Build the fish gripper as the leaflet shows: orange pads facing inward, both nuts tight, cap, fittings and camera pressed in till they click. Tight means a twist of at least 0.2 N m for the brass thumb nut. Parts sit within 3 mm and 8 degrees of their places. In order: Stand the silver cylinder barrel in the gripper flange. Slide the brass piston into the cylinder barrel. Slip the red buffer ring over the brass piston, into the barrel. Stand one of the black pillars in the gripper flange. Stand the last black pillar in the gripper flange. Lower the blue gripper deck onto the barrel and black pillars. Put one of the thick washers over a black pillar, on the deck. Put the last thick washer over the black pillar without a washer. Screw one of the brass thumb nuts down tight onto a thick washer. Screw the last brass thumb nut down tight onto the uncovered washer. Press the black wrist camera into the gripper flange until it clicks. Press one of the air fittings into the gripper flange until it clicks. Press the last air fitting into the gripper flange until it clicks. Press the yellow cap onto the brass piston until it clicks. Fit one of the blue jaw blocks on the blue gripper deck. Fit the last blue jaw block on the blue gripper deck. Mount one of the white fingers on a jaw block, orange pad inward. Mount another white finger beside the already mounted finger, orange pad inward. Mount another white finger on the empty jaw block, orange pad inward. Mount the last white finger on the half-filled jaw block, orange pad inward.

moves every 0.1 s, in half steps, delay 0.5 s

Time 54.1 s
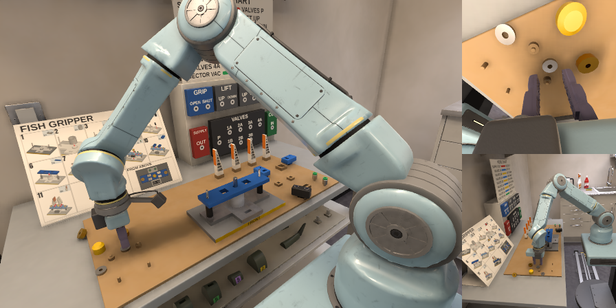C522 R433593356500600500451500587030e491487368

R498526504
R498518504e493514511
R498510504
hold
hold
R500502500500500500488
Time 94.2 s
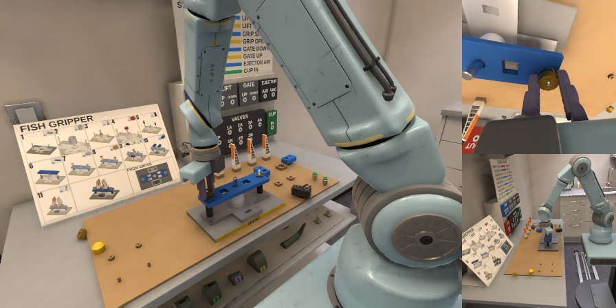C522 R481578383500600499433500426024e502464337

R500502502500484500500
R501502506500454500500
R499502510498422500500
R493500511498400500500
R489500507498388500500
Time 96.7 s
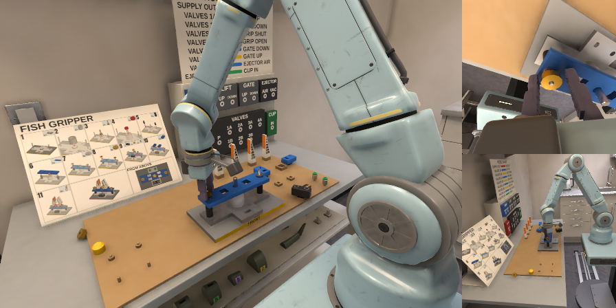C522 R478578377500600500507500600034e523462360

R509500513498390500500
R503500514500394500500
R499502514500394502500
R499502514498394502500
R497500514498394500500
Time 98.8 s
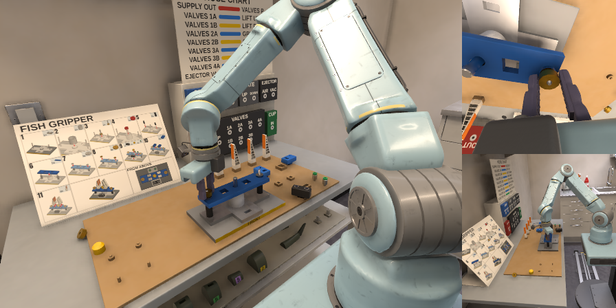C522 R481578383500600500441500419025e543475387

R497500488500610498500
R495500488502610498500
R491500489502610498500
R489500491500612498500
R487500493500612498500
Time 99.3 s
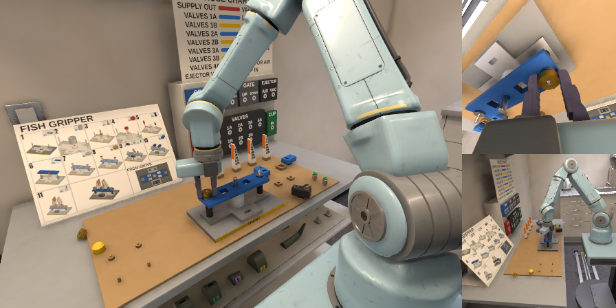C522 R482578381500600500400500501025e535466374

R485500495500616498500
R486500499500618500500
R486500501502616500500
R486500505502614498500
R487500507502616498500
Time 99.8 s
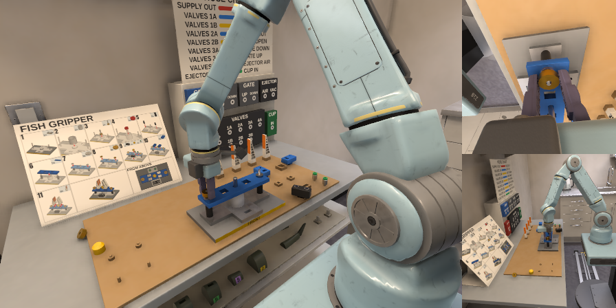C522 R481578378500600500451500587025e527462364

R489500511502618500500
R491500513502616500500
R493500515502618500500
R497500514502616498500
R499500514502616498500e480504482
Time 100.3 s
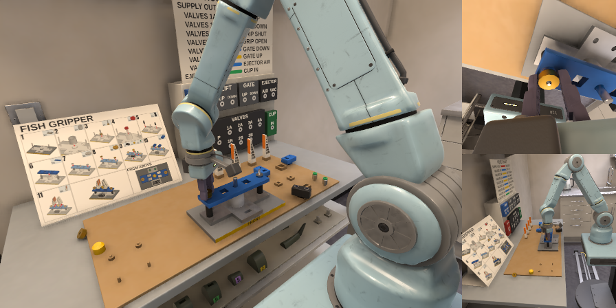C522 R477578378500600500556500583025e519462357

R503500514502610498500
R503500512502592500500
R505500508502572500500
R505500506500556500500
R505500506500546500500
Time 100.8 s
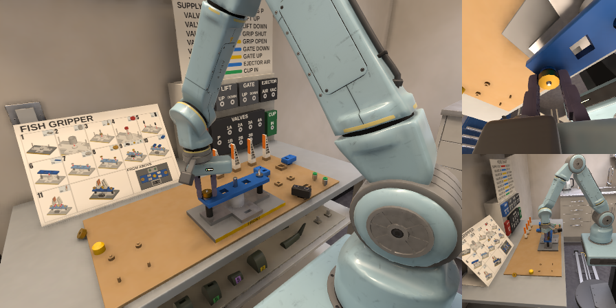C522 R476578381500600499599500487025e513462351

R504500504500542500500
R504500504500540500500
R504500504500540498500
R504500504502542498500
R504498502502542500500
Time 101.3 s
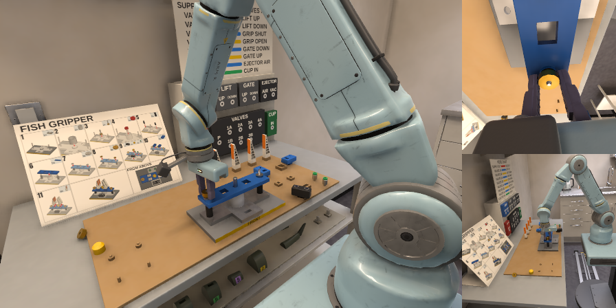C522 R477578383500600500565500424025e510463348

R504498502500538500500
R502500502500526500500
R502500500500516500500
R500500500500514500500
R500498500500514500500
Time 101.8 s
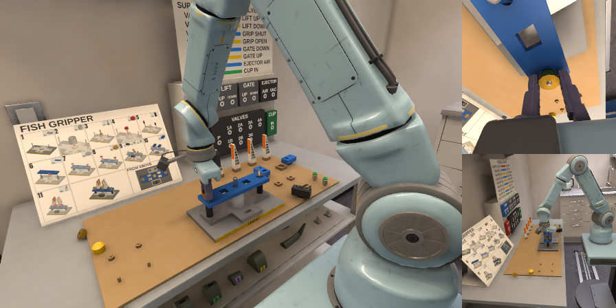C522 R478578384500600500531500405025e508463345

R502498502500514500500
R502498502500520500490
R502498502500530500500
R504498500500538500500
R504498502502540500500
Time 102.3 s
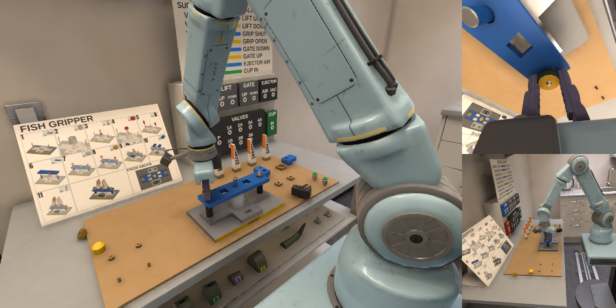C522 R478578384500600500511500401025e507463343

R504498500502542500500
R504498500500544500500
R504498500500540502500
R502498500500528502500
R500500500500498500500
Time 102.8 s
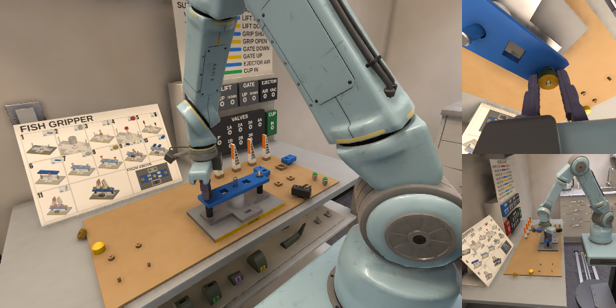C522 R479578383500600500485500401023e505463341

hold
hold
hold
hold
R500500500500498500510
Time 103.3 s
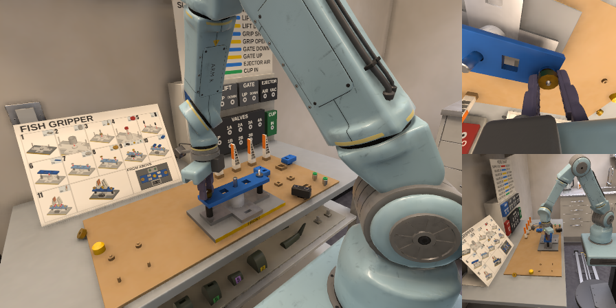C522 R480578383500600500458500409023e504464339

R500500500500498500509
hold
hold
hold
hold
R502484500
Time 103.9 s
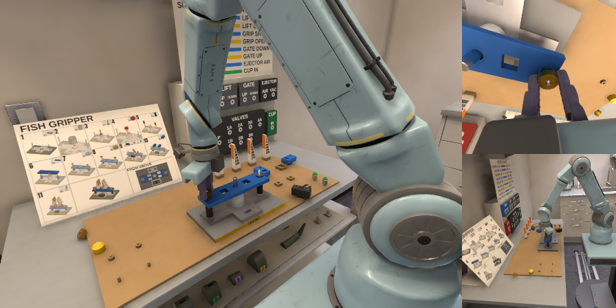C522 R480578383500600500461500408030e504464340

R502468502
R500462504
R500468504
R500480502
hold
hold
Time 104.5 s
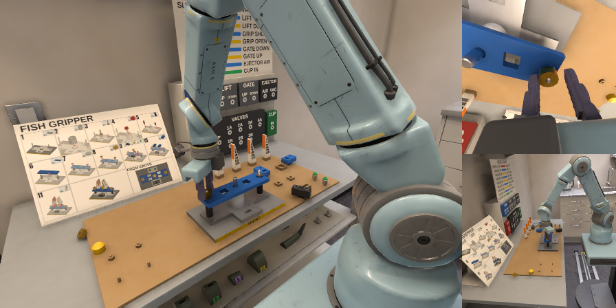C522 R480575383500600500462500408032e506462338

hold
B500501500
R500500500 B500509500
B500524500
B500539500
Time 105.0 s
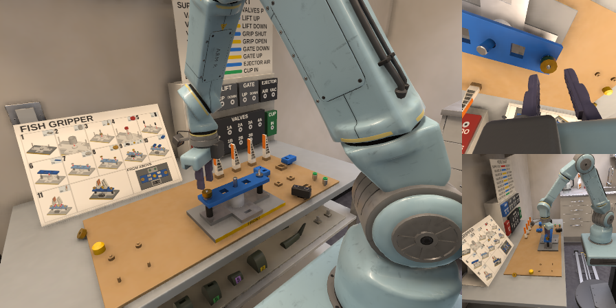C522 R480570384500600500462500408032e509460336

B500545500
B500542500
B500532500
B500515500
hold
hold
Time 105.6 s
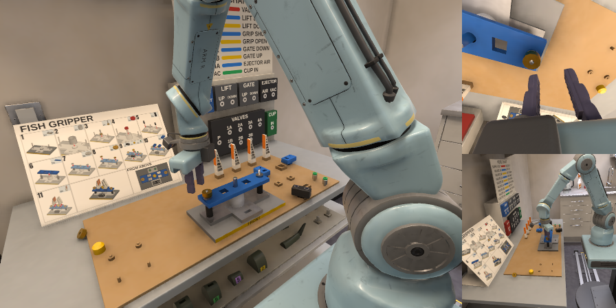C522 R471570377500600500462500408032e497460328

hold
hold
hold
R492500499502484498508
R480500500503464494500
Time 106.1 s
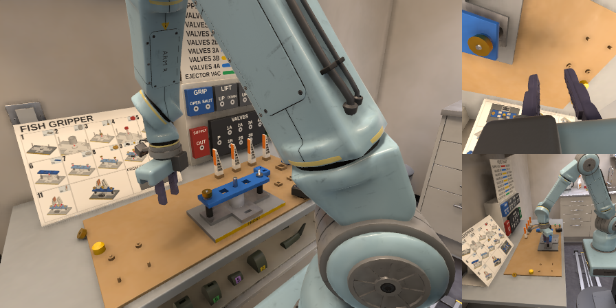C522 R462570371500600500462500408032e490460323

R464500500505436487500
R450500499506412483500
R443500498504402480500
R443500498500400476500
R443500498497402472500
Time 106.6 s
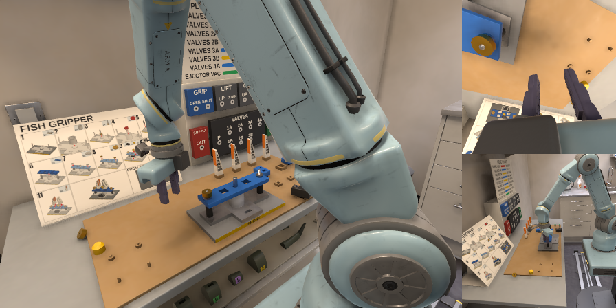C522 R461570371501600501470501405035e489461323

R443500498495402470500
R443500498491400469500
R446500499489404467500
R444502500487406465500
R441504498482404462500
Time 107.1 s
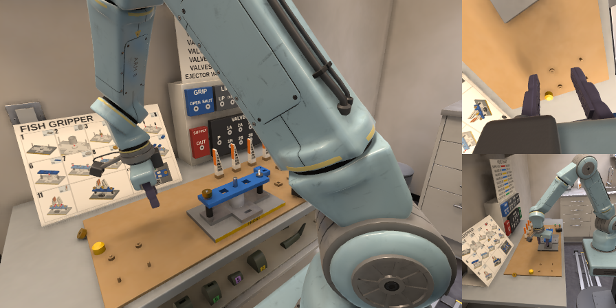C522 R447570370515598511552501415040e480466322

R443510498478408460500
R445518497476410458500
R445532497474410456500
R445540497471412455500
R445546497469418455500
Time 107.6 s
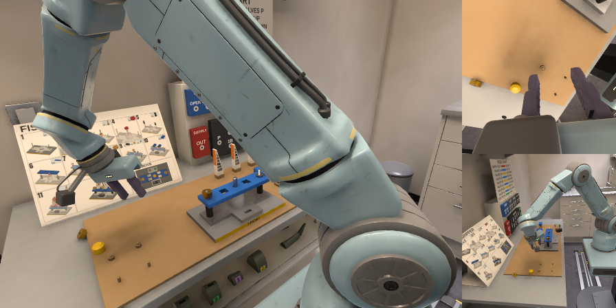C522 R431570369530593523595471492040e470475325

R447550497469422455500e447580515
R452550499469428455500
R454546499467434455500
R455540496468438457500
R460534498468444459500
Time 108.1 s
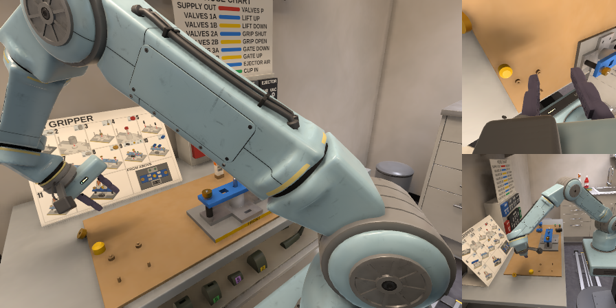C522 R416577369544584533548448570040e455492328

R462526498470448459500
R464520498472454463500
R472514499477464472500
R482510500484476481500
hold
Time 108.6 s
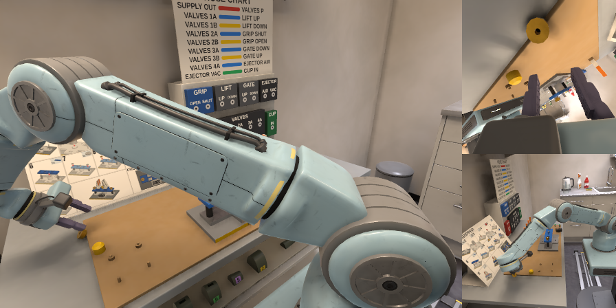C522 R404588368553575540480465592040e445511329

R500500500498498498500
hold
R500500500
R502504504
R507506509498500504500
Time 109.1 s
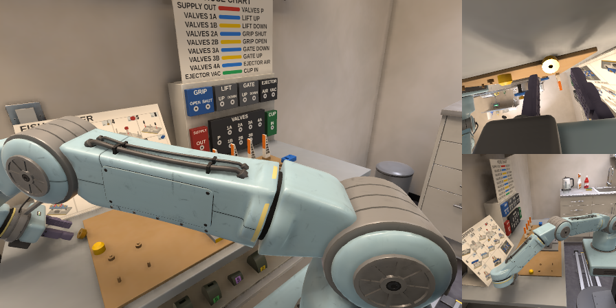C522 R395594368559567545441498580040e438529326

R514512515
R520522516
R520524516
R512514515
R503506508
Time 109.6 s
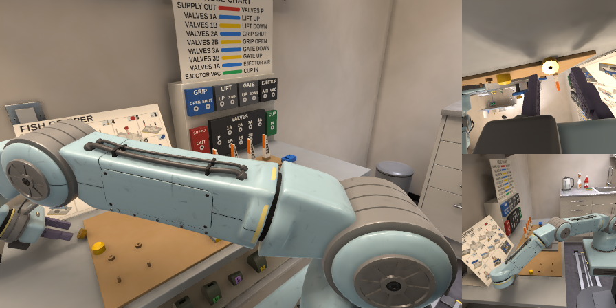C522 R396594368558568545440498580040e439528328

R500504502
hold
hold
hold
R500500500500500500481
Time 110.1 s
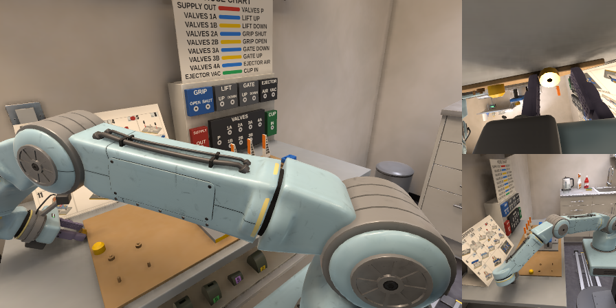C522 R399598372557569544440498580040e440527331

hold
hold
hold
R500500500500500500494
hold
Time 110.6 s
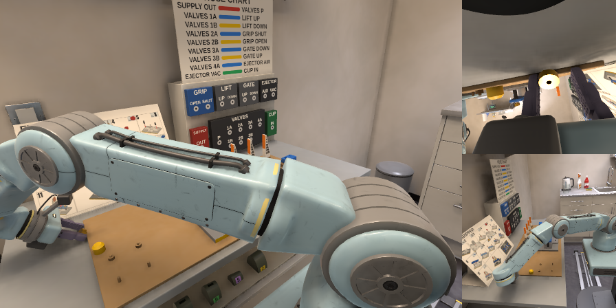C522 R399599373557569544440498580040e440527331

hold
hold
R500492500
R500476500
R510452503498498502500
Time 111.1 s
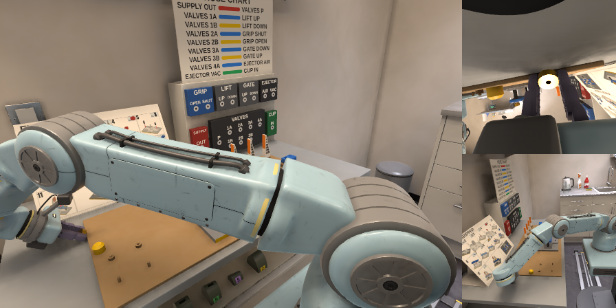C522 R399599373557569544440498580024e440527331

R529426507492494503500
R552412517486492503500
R575418523482488504500
R589426527478484504500
R603440530475482507500
R616458533471480509500e611394547
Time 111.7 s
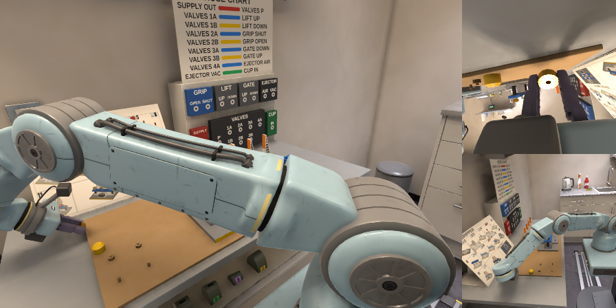C522 R402589373556571544439499579024e443516331

R622478536471478509500e611412547
R622494536473476509500e606430540
R622502534473476511500
R624502534473476513500
R622500536475476512500
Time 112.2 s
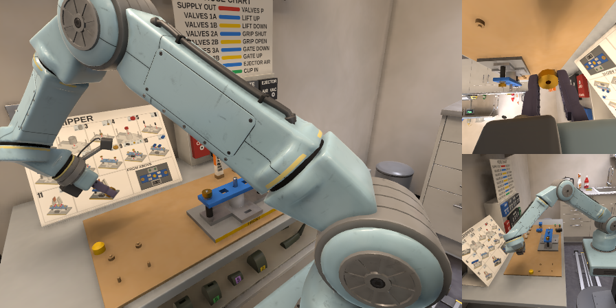C522 R428571381545582536426511567024e468483341

R620500536477474512500
R620500534477474514500
R616500533479474514500
R614502533481474514500
R607502530483476514500e579488510
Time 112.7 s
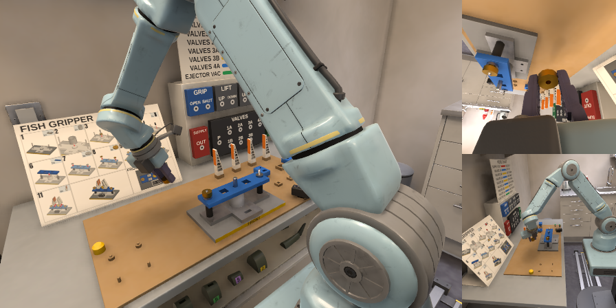C522 R462571391529593523412517544024e497467350

R601500528485478514500
R597500529485478514500
R597500529485478514500
R581502522489482513500
R556504517493486509500
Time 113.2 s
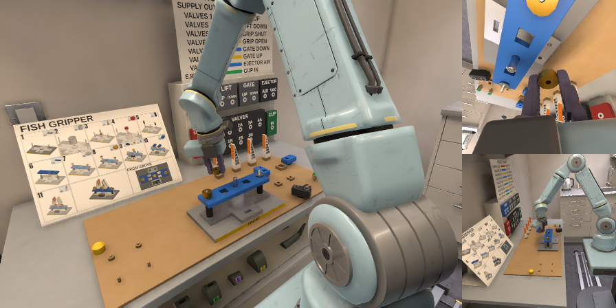C522 R493571400513599510402511517024e522461353

R531504509496492504500
R510504503
R500502500
hold
hold
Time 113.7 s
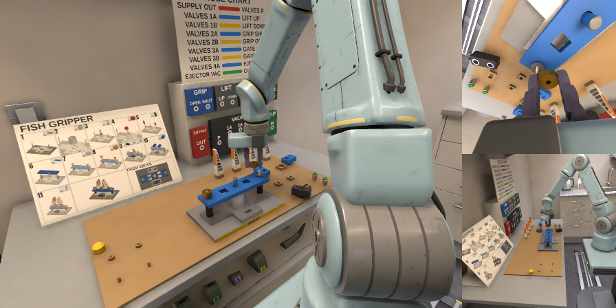C522 R514571406501600501400501500024e539461356

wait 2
R500504500
R500508500498498500500
R500510500
R500510500500500500500
R500510498
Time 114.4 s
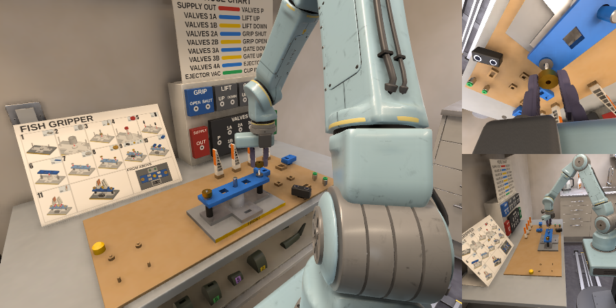C522 R517572407500600500400500498024e542462357

R500510500
R500510500
R500510500
R500510500
R500508500
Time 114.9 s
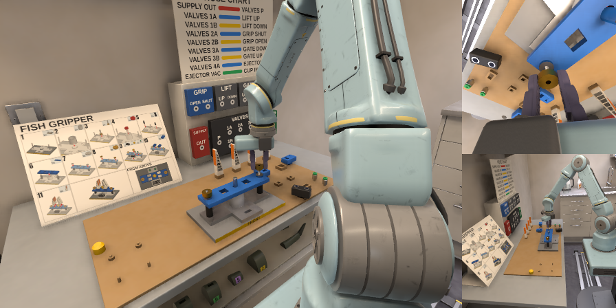C522 R517574407500600500400500497024e542463359

R500504500
hold
hold
R500502496500532500500
R499502494500568500500
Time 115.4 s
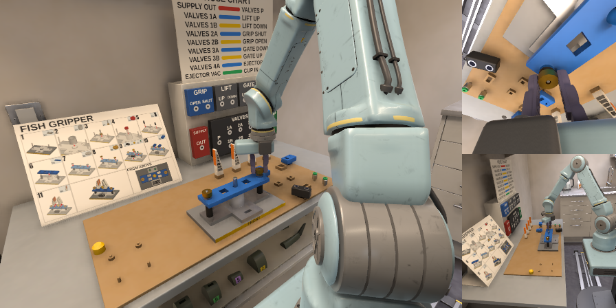C522 R517577407500600500400500497024e542464361

R497502490500594498500
R495502490500608498500
R491502491500618498500
R489502493500618498500
R487502495500618498500
R488502499500618498500
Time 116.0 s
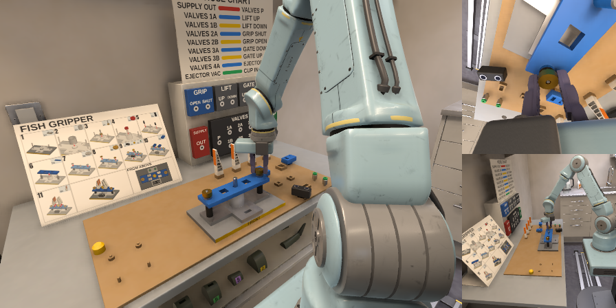C522 R517577406500600500408500540024e538463359

R486502501500618498500
R486502503500618498500
R487502507500618498500
R489500509500620498500
R491500513500620500500
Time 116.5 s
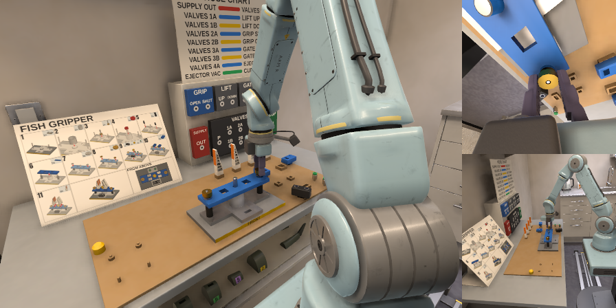C522 R514577404499600500496500600024e528462357

R493500513500618500500
R495500515500618498500
R499500514502618498500
R502500516502618498500
R503500514502618500500
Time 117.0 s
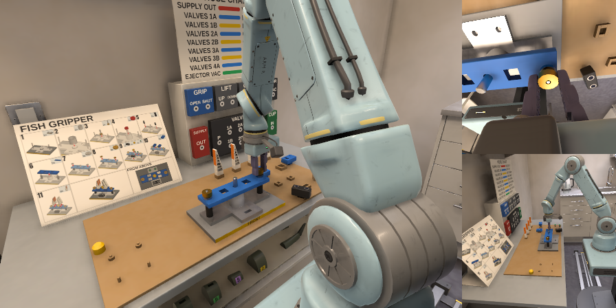C522 R511577405500600500588500547024e516463355

R507500513502618500500
R509500511502620498500
R511498509502620498500
R511498505502618500500
R512498503502616500500
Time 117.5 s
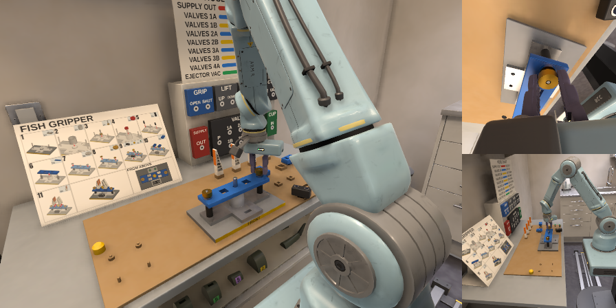C522 R511577408500600500587500451024e507465355

R512498501502616500500
R510498497502618500500
R510498495502618500500
R507498493502618500500
R503496492502620500500
